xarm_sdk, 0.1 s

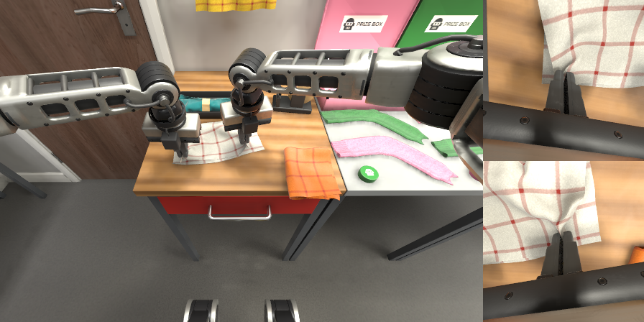R 515 -7 836, 14 3 -99, 26 -97 0, 3. L 468 150 836, 14 4 -99, 0 -100 -4, 3. Base. Head 0 52. Camera 115 0 1251, 62 0 -79, 0 -100 0
right.set_servo_cartesian([515.4, -7.0, 836.4, 179.8, -8.0, 15.0])
right.set_gripper_position(19)
left.set_servo_cartesian([468.1, 150.1, 836.3, -177.9, -7.8, 0.0])
left.set_gripper_position(20)
base.move(0.0, 0.0, 0.0)
head.move(0.0, 52.0)

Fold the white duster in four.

right.set_servo_cartesian([512.4, -8.1, 831.4, 180.3, -8.2, 14.9])
right.set_gripper_position(0)
left.set_servo_cartesian([465.1, 148.1, 831.3, -177.9, -7.8, 0.0])
left.set_gripper_position(30)
